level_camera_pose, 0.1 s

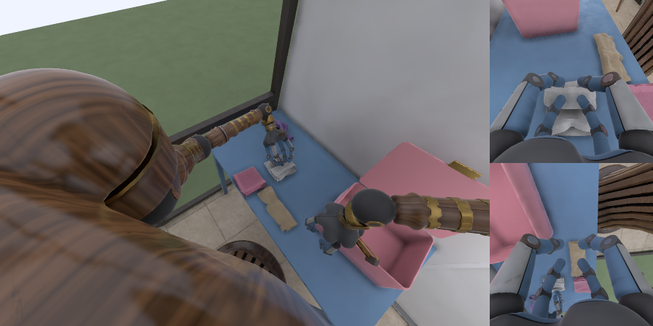R 281 665 120, 0 100 0, -95 0 31, 44, tips 0 -32 179, 32 0 179, 0 32 178, -32 0 179. L 206 802 509, 37 59 -72, -43 -58 -69, 41, tips 0 30 179, 30 0 179, 0 -30 178, -30 0 179. Base. Head 35 58. Camera 1684, 0 85 53, 100 0 0
R570666280500600500405500531044t500500500i500500500m500500500r500500500 L551701377537559428457442431041t500500500i500500500m500500500r500500500 B500500500 E500500

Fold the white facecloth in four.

Rt500499500i501499500r499500500 L553700374534568435460448425041i501500500 E499500
